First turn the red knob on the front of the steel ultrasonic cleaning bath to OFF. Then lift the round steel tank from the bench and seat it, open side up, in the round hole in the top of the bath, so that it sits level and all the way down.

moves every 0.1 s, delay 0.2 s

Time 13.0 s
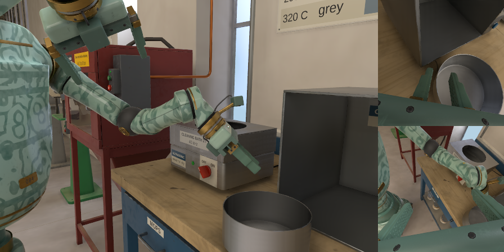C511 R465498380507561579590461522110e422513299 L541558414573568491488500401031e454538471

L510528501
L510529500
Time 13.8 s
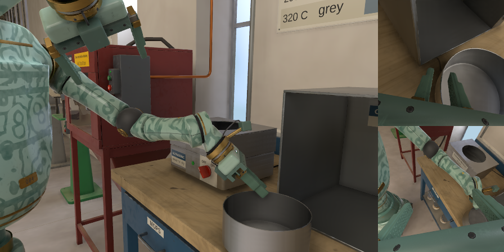C511 R465498380507561579590461522110e422513299 L546573414573568491488500401028e454538469

hold
hold
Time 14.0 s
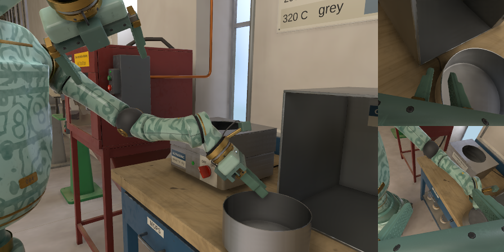C511 R465498380507561579590461522110e422513299 L546573414573568491488500401028e454538469

L499499501
L499498501
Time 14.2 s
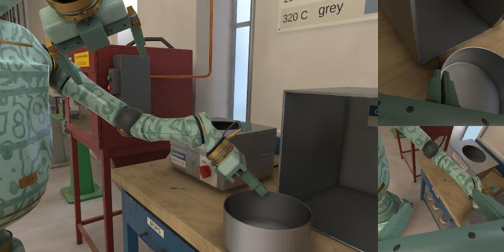C511 R465498380507561579590461522110e421513299 L546573414573568491487500401003e454538469

L499492500
L499484500
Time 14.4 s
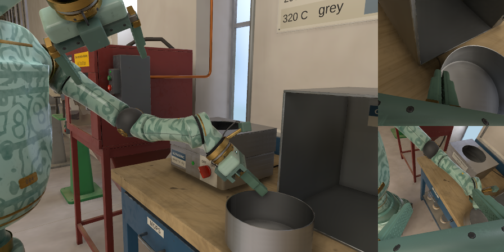C511 R465498380507561579590461522110e421513299 L546573414573568491487500401002e454538469

L499476499
L500474500
